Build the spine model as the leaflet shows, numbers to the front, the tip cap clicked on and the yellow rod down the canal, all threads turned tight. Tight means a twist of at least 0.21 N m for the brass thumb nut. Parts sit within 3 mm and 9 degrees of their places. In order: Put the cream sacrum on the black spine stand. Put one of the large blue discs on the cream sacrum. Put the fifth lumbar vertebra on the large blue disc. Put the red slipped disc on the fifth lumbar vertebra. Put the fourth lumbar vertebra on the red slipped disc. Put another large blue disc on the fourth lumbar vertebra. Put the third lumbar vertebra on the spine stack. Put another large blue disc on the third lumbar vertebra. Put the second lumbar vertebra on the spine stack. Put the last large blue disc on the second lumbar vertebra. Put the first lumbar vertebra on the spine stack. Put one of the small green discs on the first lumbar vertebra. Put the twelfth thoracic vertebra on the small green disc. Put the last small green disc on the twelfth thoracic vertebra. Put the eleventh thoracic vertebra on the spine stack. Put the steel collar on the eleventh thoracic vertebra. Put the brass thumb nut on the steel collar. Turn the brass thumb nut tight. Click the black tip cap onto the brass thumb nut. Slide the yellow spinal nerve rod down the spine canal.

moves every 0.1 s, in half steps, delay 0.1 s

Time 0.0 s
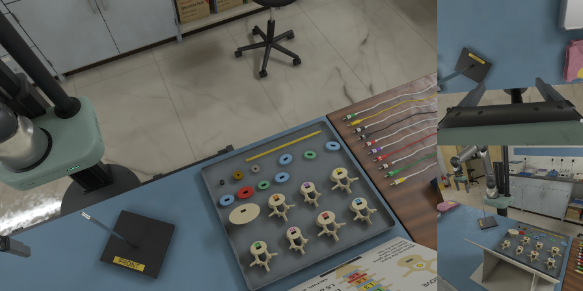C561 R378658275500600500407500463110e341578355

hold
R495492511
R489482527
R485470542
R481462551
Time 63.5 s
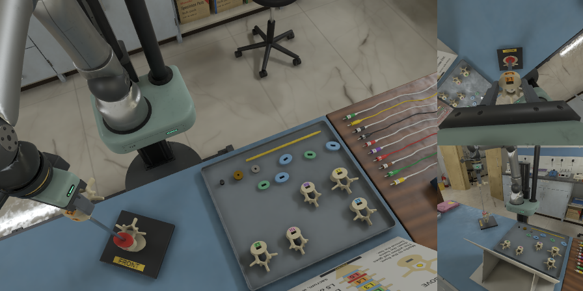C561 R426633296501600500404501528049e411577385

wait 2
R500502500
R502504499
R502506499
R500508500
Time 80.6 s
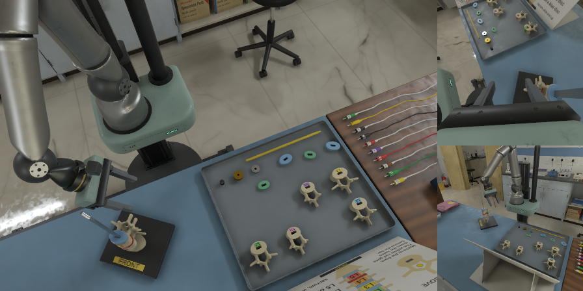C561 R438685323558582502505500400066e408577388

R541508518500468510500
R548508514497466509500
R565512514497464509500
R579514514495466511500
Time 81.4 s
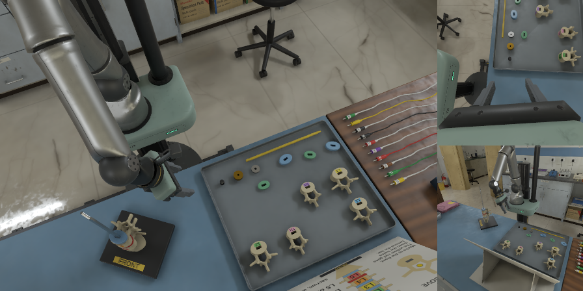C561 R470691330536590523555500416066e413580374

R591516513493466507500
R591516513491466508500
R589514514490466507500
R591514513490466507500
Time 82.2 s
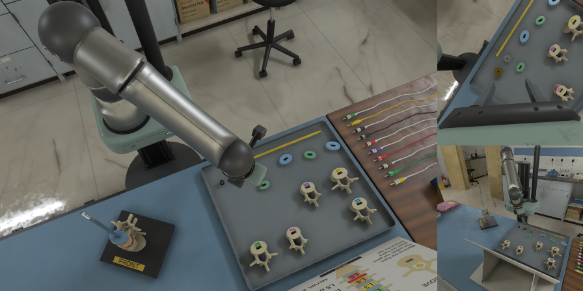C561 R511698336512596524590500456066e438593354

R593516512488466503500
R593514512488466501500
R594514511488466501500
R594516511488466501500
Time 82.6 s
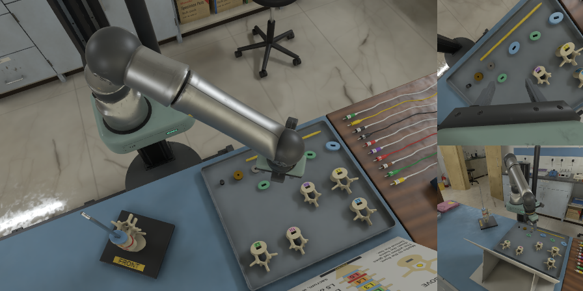C561 R532701339503598518598500482066e455604352

R594516511488466501500
R593514509487466499500
R594516511489466498500
R594516511489466498500
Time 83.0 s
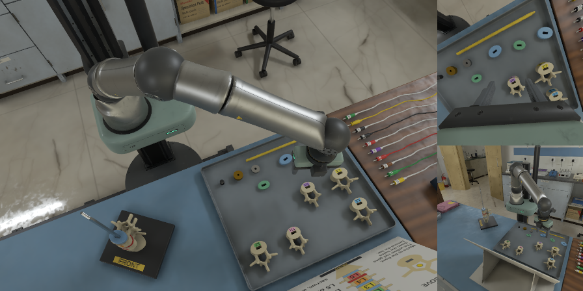C561 R550704341499599510600500505066e468614353

R592514510488466496500
R579512509489470495500
R562510506492478496500
R534506504496488498500
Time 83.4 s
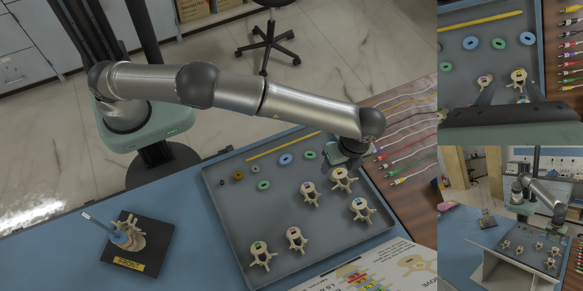C561 R572707343500600501595500532066e486633359

R511500502
hold
hold
R501520497500498500496
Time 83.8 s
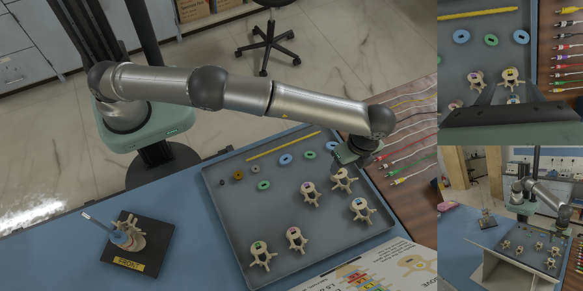C561 R575707343500600500594500535066e487634360

R501538497
R502546499500498500500
R502542499500496500500
R502538499
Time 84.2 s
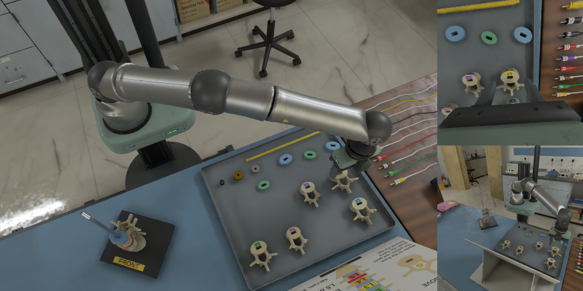C561 R575715343500600500593500537062e488638359

R502528499
R498514501
hold
hold
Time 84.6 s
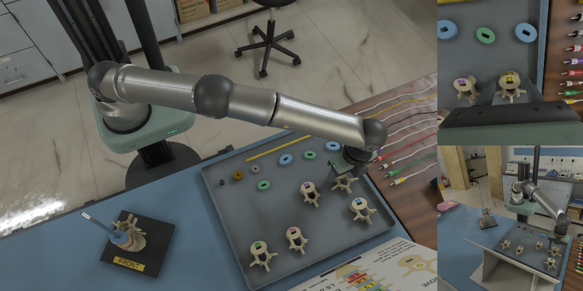C561 R575721343500600500593500538062e489640359

hold
R502500499499500498460
R502500499499500498460
R499500498500500500460
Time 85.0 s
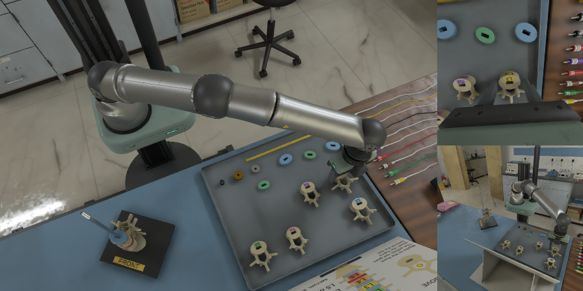C561 R575720343501600500593500538047e488639359

R499500498501500502490
R500496500500500500490
R498470501500500500490
R494442499
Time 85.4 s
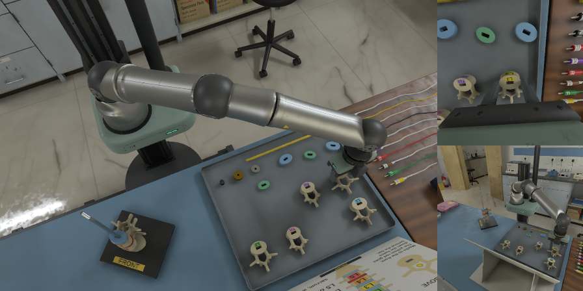C561 R575718343500600500593500538047e488638359

R481424493
R466422489500506500500
R461438488500528500500
R458458488500552500500
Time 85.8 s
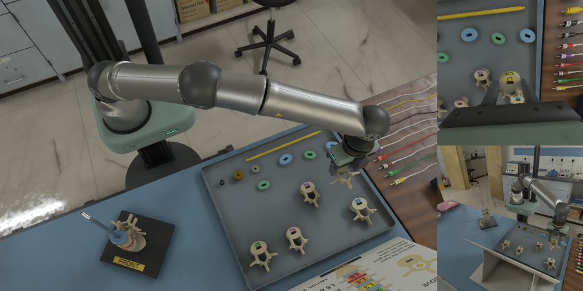C561 R568702341501600499596500529047e481626358

R442462482501566502500
R422452473500570500500
R413448472500570500500
R413448472501572502500
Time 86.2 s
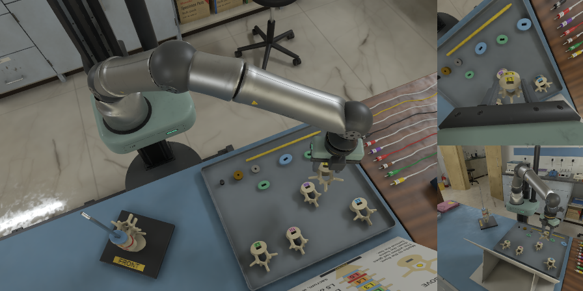C561 R555694336501600499599499483047e472614358

R413450472501572502500
R412448470501572502500
R412446470501570502500
R413448472501570502500
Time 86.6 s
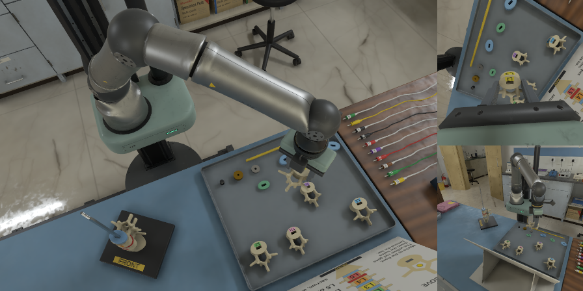C561 R533681329500600500570500428047e453596363

R412448473500572500500
R413448472498572501500
R413448472501570502500
R413450472501570502500
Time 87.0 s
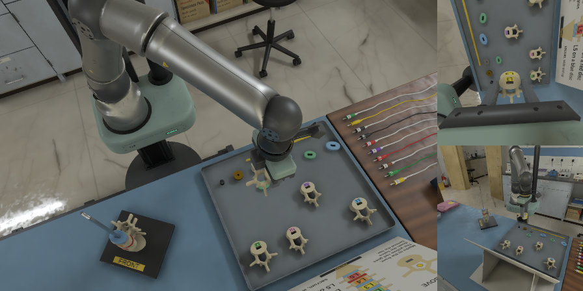C561 R513669323501600500521500402047e440586371

R410448471501570502500
R413448472501570502500
R412448470501572502500
R412450470498572501500
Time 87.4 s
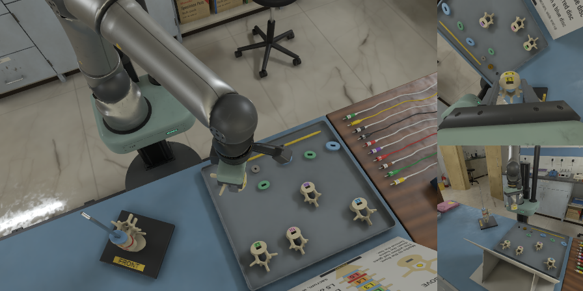C561 R493658317500600500466500406047e429581378

R413450472498570501500
R413448472501570502500
R412448470501570502500
R413448472500570500500
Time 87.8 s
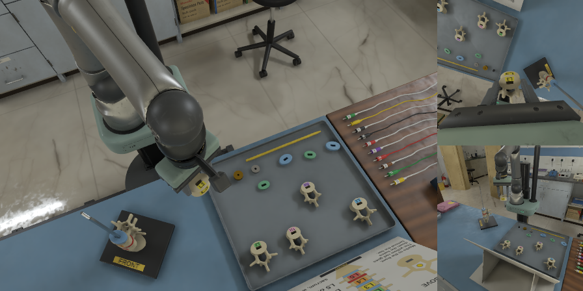C561 R473646311500600500422500437047e422578384

R413448472500572500500
R412450470501572502500
R413450472501570502500
R416450472498570501500
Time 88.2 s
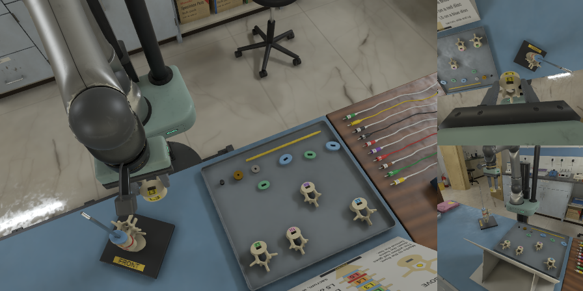C561 R454635304500600501401500488047e417577386

R424458474498566501500
R431470477501556502500
R423486475501532502500
R413500472500510500500
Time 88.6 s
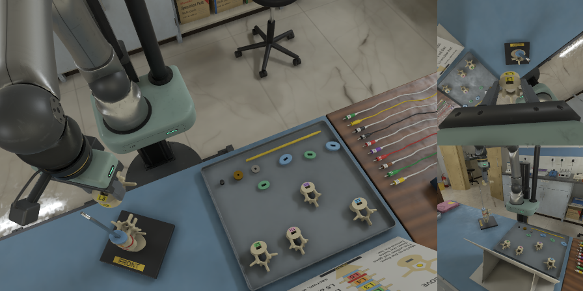C561 R437628299500600501404500528047e415577386

R432520478
R462534487
R484524494
R494508499
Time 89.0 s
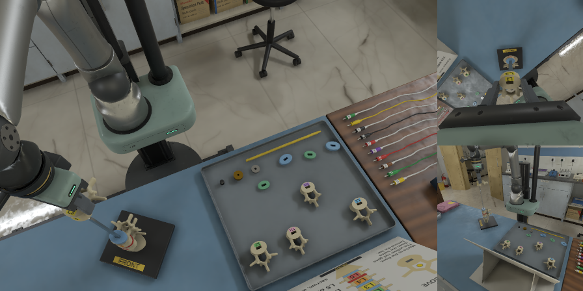C561 R427633296500600501404500529047e414577385

hold
hold
R502502499
R502504499
R500506500
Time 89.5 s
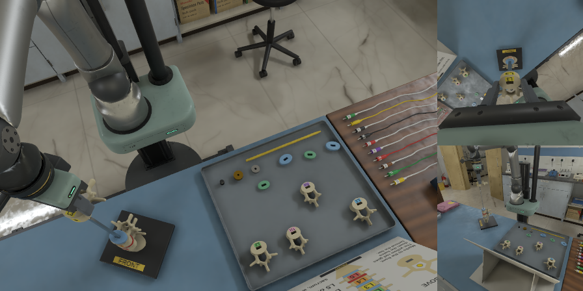C561 R426633295500600501404500529047e414577385

R500508500
hold
R500504500
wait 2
R500500500
R500498500
R501498502
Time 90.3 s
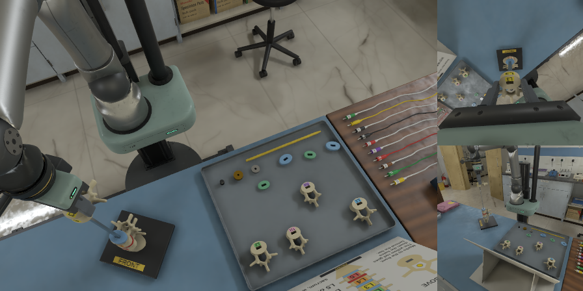C561 R426634295500600501404500529047e414577385

hold
R499502503
R498506501
R500504500
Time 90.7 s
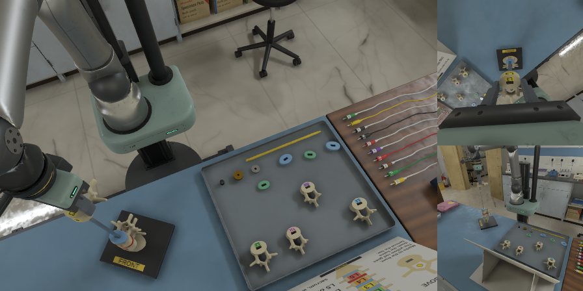C561 R426634296500600501404500529047e413577385

hold
hold
hold
R500522500
R500544500
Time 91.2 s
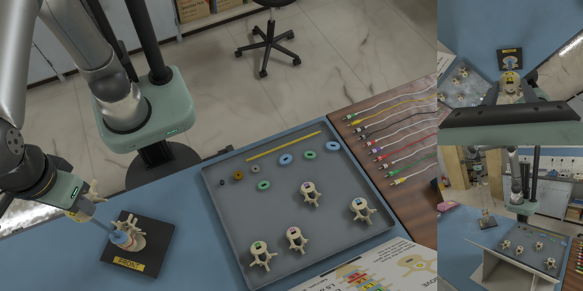C561 R427635296500600501404500529047e413577385

R500556500
R500562500
R500554500
R500540500496500501500
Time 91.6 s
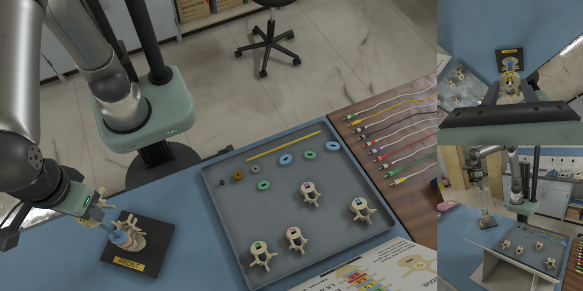C561 R427648296500600501404500529047e414578384

R500522500483500504500
R499508498471500507500
R499502498463500510500
R499500496463500510500
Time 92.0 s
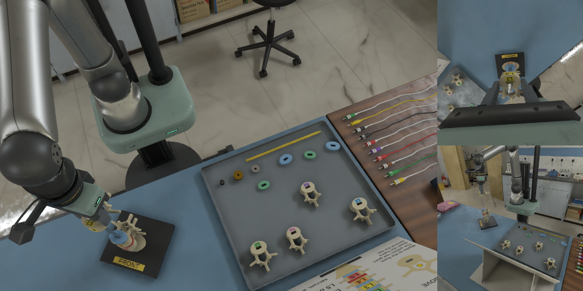C561 R426653296496599485404500529047e411576393

R499500496463500510500
R499500496463500510500
R498500497463500510500
R498500497466500511500
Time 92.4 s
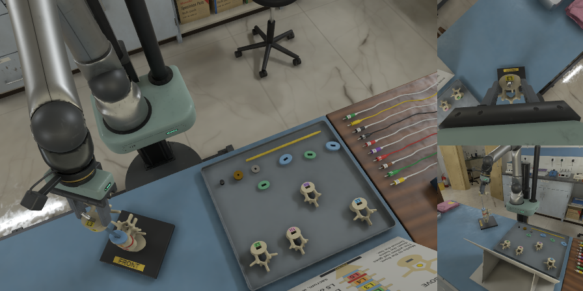C561 R426653295489592462404500528047e408576401

R499500498480500506500
R499500498496500501500
hold
hold
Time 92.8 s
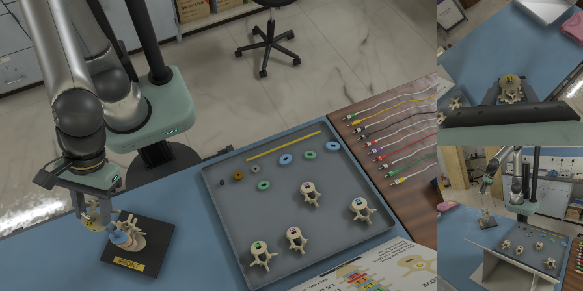C561 R426653295485585449404500528047e406576407

hold
R500526500
R500556500
R499580498
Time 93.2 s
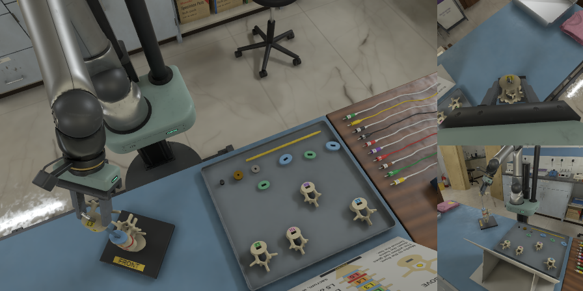C561 R426657295485584449404500528047e407576405

R499590498
R499588498
R500578500
R500558500
